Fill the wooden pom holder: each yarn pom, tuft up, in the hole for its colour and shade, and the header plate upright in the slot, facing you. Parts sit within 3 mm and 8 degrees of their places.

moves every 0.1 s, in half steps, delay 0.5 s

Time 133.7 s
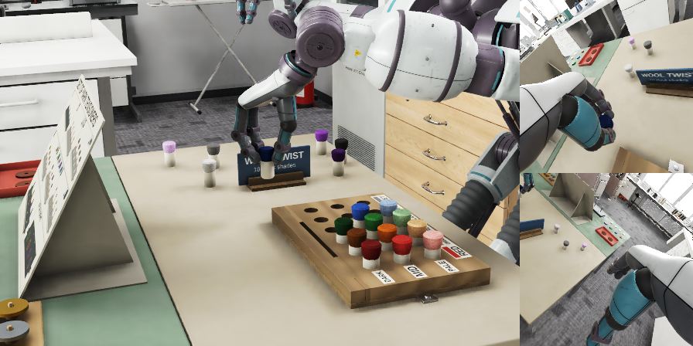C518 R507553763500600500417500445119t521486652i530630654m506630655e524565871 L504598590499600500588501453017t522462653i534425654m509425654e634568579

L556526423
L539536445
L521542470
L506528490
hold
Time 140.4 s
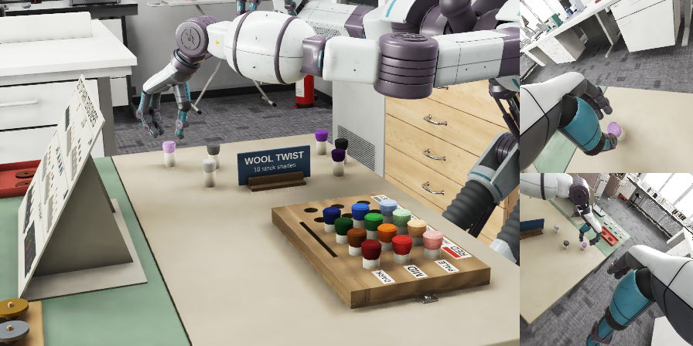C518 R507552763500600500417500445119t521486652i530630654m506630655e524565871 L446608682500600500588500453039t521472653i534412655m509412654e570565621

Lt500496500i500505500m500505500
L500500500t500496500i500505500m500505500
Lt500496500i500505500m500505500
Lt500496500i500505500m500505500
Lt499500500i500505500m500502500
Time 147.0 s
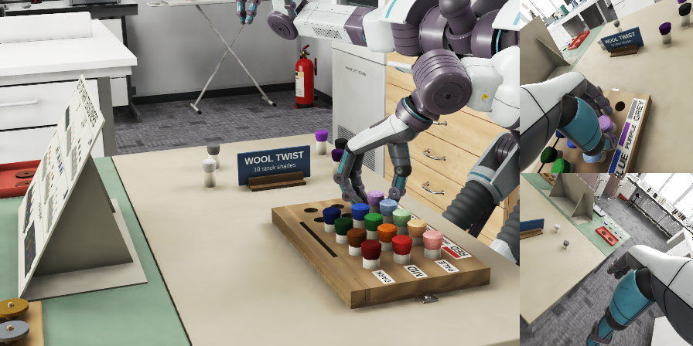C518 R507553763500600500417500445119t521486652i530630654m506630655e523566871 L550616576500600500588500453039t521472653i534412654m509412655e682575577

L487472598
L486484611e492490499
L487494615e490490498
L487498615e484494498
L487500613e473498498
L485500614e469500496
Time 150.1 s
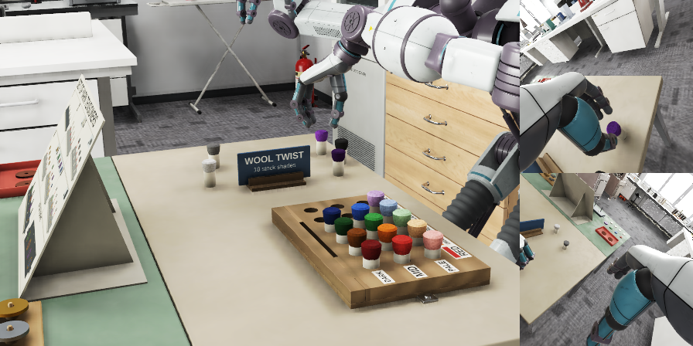C518 R507552763500600500417500445119t521486652i530630654m506630655e524565871 L535609695500600500588500453039t521472653i534412654m509412655e619567585

Lt500496500i500504500m500505500
Li500504500m500505500
Lt500497500i500504500m500505500
Lt500496500i500505500m500505500
Lm500505500
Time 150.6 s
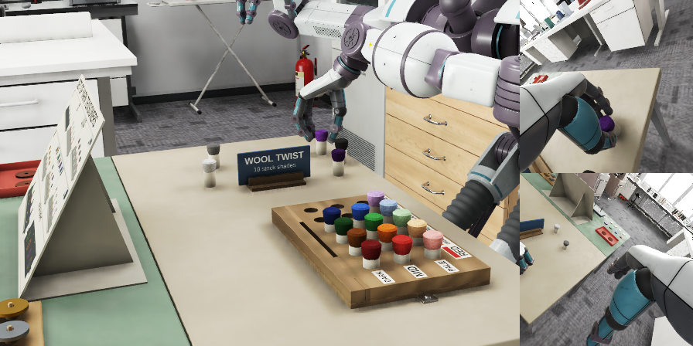C518 R507553763500600500417500445119t521486652i530630654m506630655e524565871 L535617695500600500588500453031t522467653i534415654m509416655e619572584

Lt499501500i500505500m500501500
L500496500i500505500e500490500
L499476497i500505500e500478500
L498452493t500496499i499500500m500502499e503468499
L500430474t501492498i499500499m500504498e521462491
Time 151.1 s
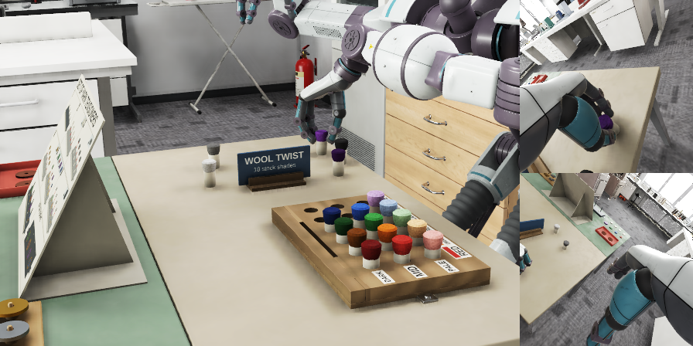C518 R507553763500600500417500445119t521486652i530630654m506630655e524565871 L535618696500600500588500453021t522463653i534421654m509423655e619573584

L501424449t502490498i499501499e543460485
L502434419m500504499e570468476
L503454400t501493499i499503499
L502474391t500493499i499504499m500505499
L502488387t500492498i499505498m500505498
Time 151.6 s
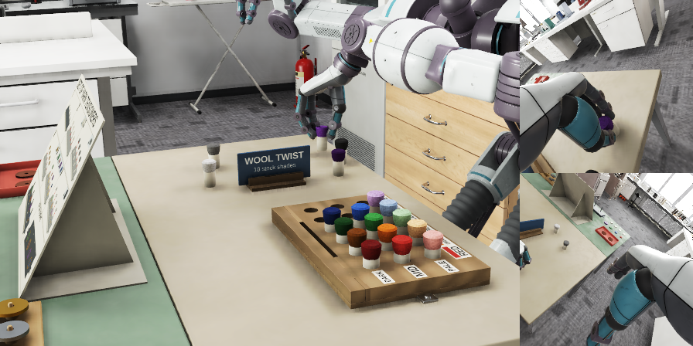C518 R507553763500600500417500445119t521486652i530630654m506630655e524565871 L535613695500600500588500453019t521465653i534426655m509424655e619569584

L502494387t500491498e582508483
L502498387e576506487
L502500387i500504499e568508491
L503502385e561512494
L501500384e553512495
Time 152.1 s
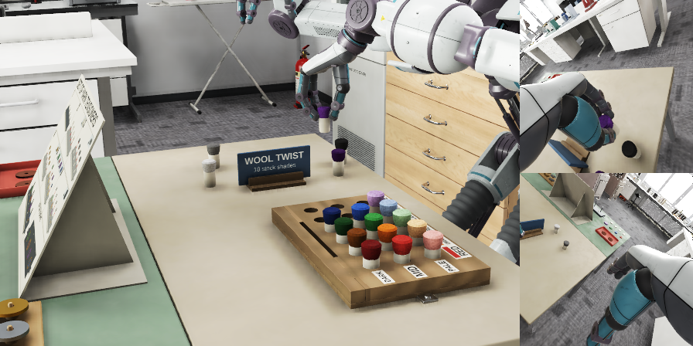C518 R507552763500600500417500445119t521486652i530630654m506630655e524565871 L536599672499600500588501453017t522462653i533425655m509425655e641564578

L500500386e551506497
L502500387
L502500387
L502502387
L502500387e522504500
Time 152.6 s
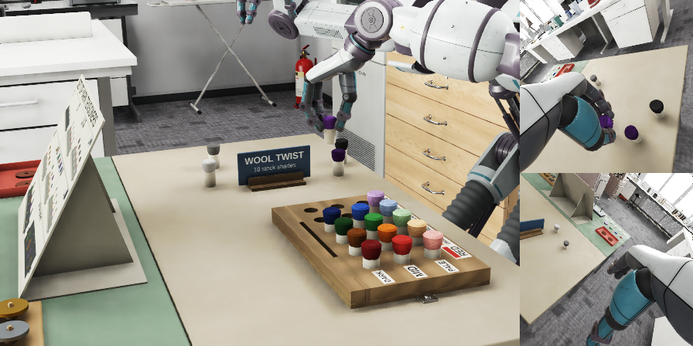C518 R507553763500600500417500445119t521486652i530630654m506630655e524565871 L536599646500600501588501453017t522462653i534425654m509425655e655566576

L502500387e517498500
L502502387e511500500
L502504387e506504500
L502510387e500506500
L503518394e494504500
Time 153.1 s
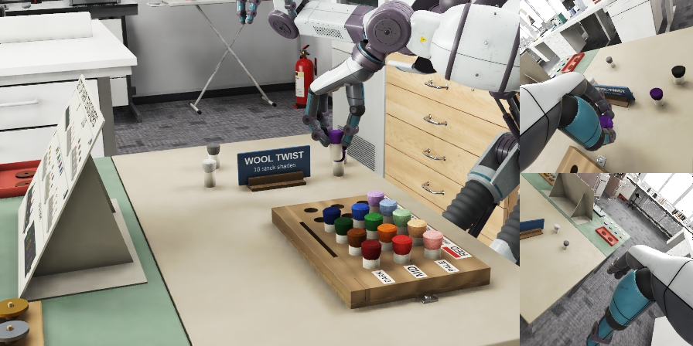C518 R507553763500600500417500445119t521486652i530630654m506630655e524565871 L537598616500600501588501453016t522462653i534425654m509425655e666569575

L503528406
L502534436
L501538466
L499526487
L499510497t500494498i499502499m500504498
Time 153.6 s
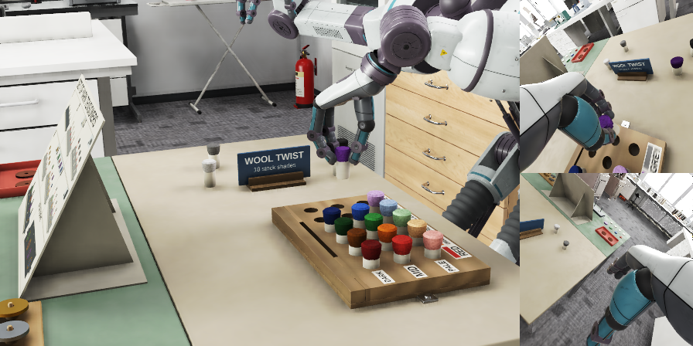C518 R507552763500600500417500445119t521486652i530630654m506630655e524565871 L537599587500600501588501453016t522462653i534425654m509425655e668570575

hold
hold
L499506502i500502500
L499512502
L499518502
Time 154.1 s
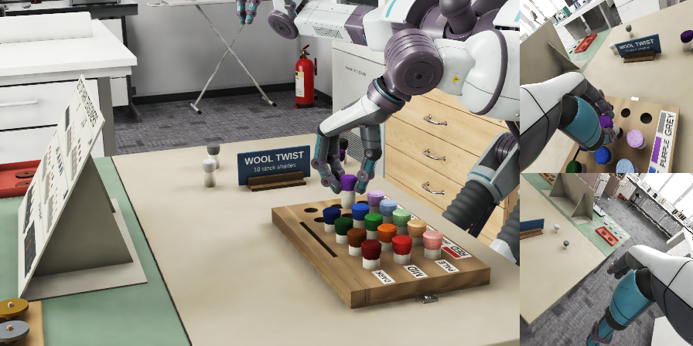C518 R507553763500600500417500445119t521486652i530630654m506630655e524565871 L537607572500600501588500453016t522462653i534425654m509425655e667573576

L500520500
L500522500
L500524500t500495499m500503499
L500526500t500498500i500501500m500501500
L500524500t500501500i500499500m500499500
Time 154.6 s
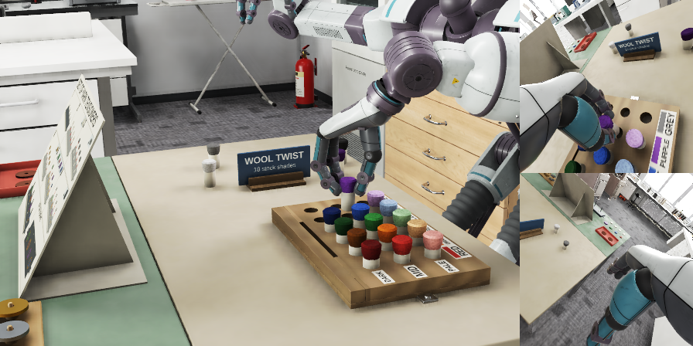C518 R507553763500600500417500445119t521486652i530630654m506630655e524565871 L537608573500600500588500453017t522462653i534425654m509425654e668573576

L500516500
Lt500501500i500498500m500499500
Lt500501500m500499500
Lt500503500i500497500m500496500
Lt500507500i500492500m500491500
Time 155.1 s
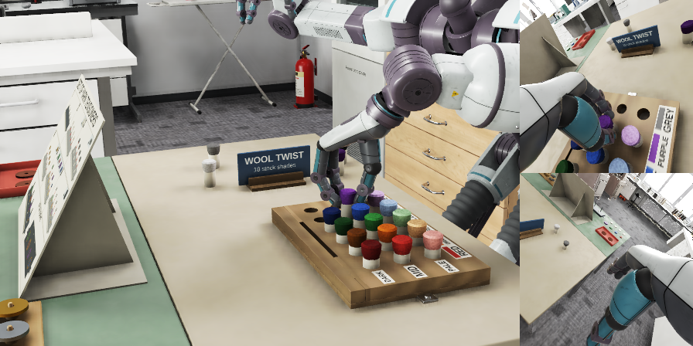C518 R507553763500600500417500445119t521486652i530630654m506630655e524565871 L537614573500600500588500453018t522463653i534425655m509425655e668575576

Lt500508500i500490500m500490500
hold
Lt500502500m500496500
hold
hold
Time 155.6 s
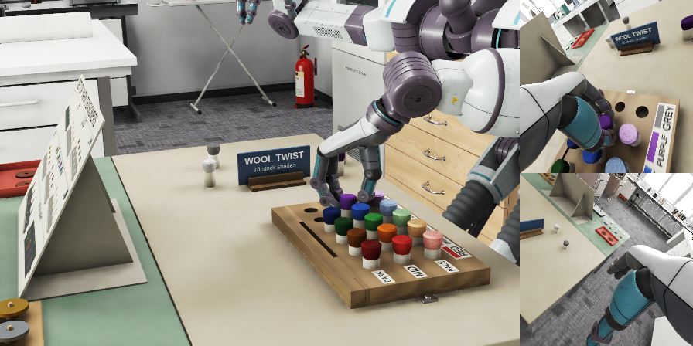C518 R507553763500600500417500445119t521486652i530630654m506630655e524565871 L537616573500600500588500453022t522465653i534423655m509423654e668576576

L500486500e498490499
L500462500e498480499
L500448522
L502450555
L505468586
L504484603
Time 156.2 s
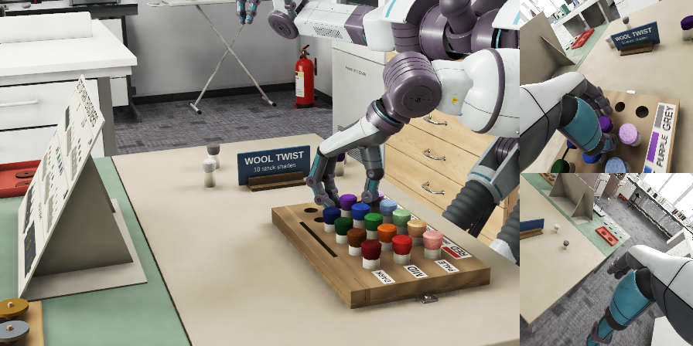C518 R507553763500600500417500445119t521486652i530630654m506630655e524565871 L537616573500600500588500453039t521472653i534413655m509412655e668576576

L506496610e511494500
L505498612e506494500
L505500612e500494500
L502500613e494496500
L505500612e487496499
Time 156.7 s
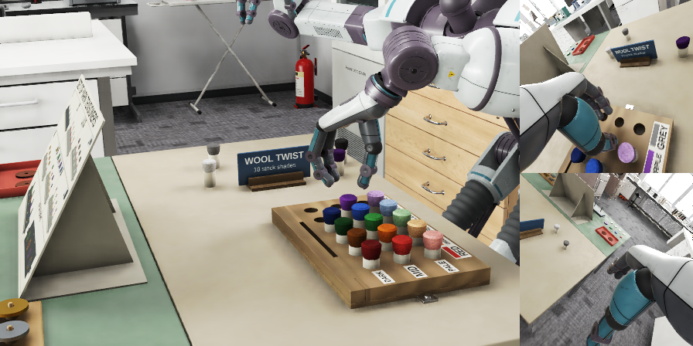C518 R507553763500600500417500445119t521486652i530630654m506630655e524565871 L538606582500600500588500453039t521472653i534413655m509412655e669572576

L505500612e486496499
L505502612e479496498
L503500611
L505502607
L505506601
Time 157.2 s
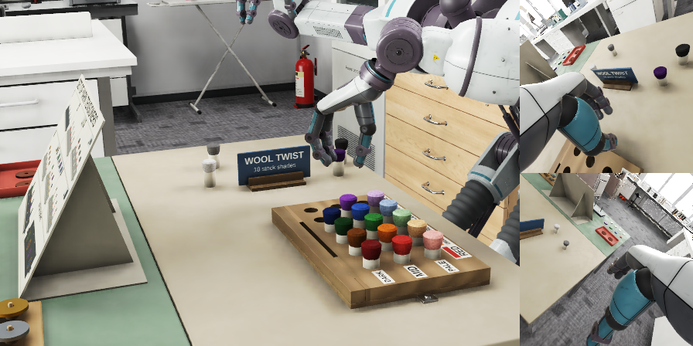C518 R507553763500600500417500445119t521486652i530630654m506630655e524565871 L539606611500600500588500453039t521472653i534413655m509412655e670571576

L503508585
L503512564e471498502
L502512538
L502506516
hold
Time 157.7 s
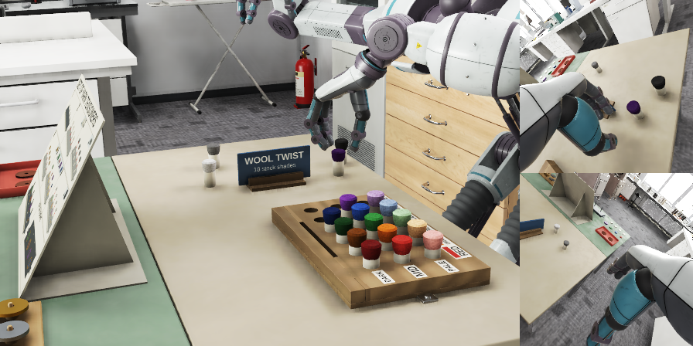C518 R507553763500600500417500445119t521486652i530630654m506630655e524565871 L540606639500600500588500453039t521472653i534413655m509412655e663570575

hold
L500502500
L500512500
L498524499
L498534499
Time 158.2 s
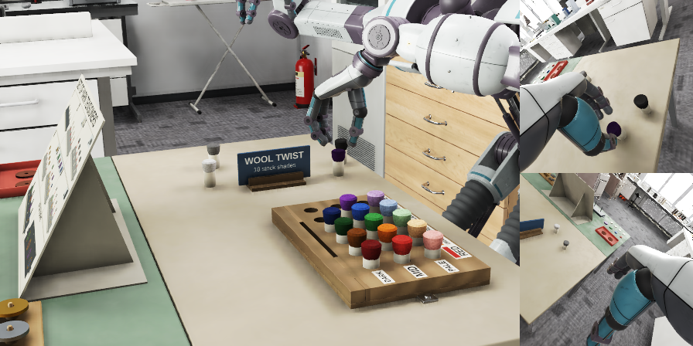C518 R507553763500600500417500445119t521486652i530630654m506630655e524565871 L541608653500600500588500453039t521472653i534413655m509412655e657570576

L498538499t500497500i499502500m500502500
L500536500t500494500i499506500m500505500
L503528499
L502516501t500495500i500506500m500505500
L500506500t500496500i500506500m500505500
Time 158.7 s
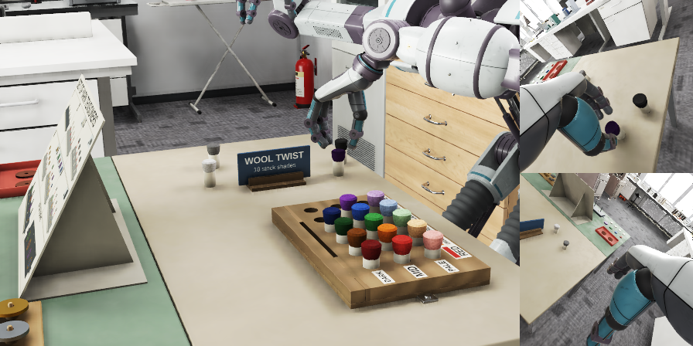C518 R507553763500600500417500445119t521486652i530630654m506630655e524565871 L541611653500600500588500453039t521472653i534413655m509412655e657572576

Li500506500m500505500
Lt500497500i500506500m500505500
Lt500496500i500506500m500505500
Lt500501500i500501500m500505500
Lt500501500m500505500
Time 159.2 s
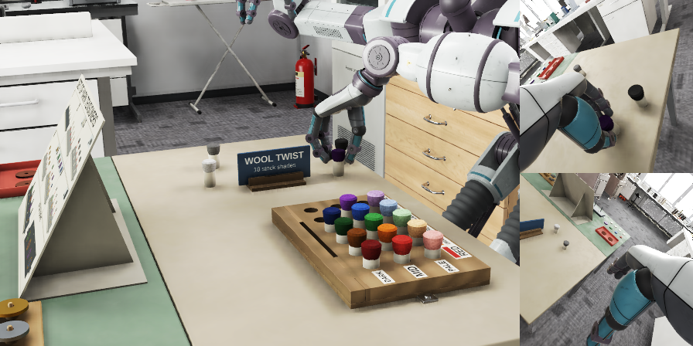C518 R507553763500600500417500445119t521486652i530630654m506630655e524565871 L541618653500600500588500453028t522466653i533419655m509417655e658575576

L500496500t500497499i500503499m500501499
L500474496t500492499i500505499m500501499
L499450487t500490498i500506499e503474499
L493438458m499503499e512470498
L486442428t501492498e518478498
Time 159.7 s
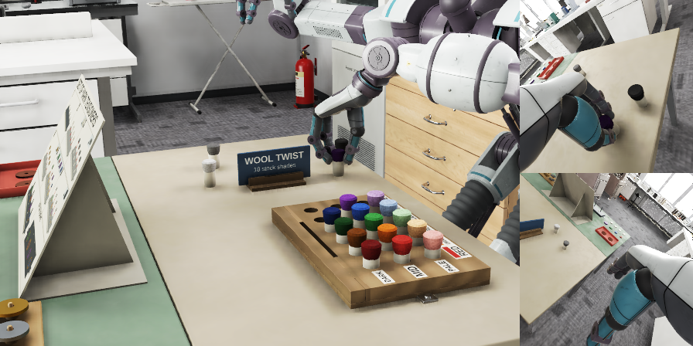C518 R507553763500600500417500445119t521486652i530630654m506630655e524565871 L541618653500600500588500453019t521464654i534425655m509424655e657575576

L481458402t502492498e527488498
L480474389t502491498i498506498m500504498e524496499
L478488382t502490498e520500499
L477496383i498507498e511502500
L477498383e502504501
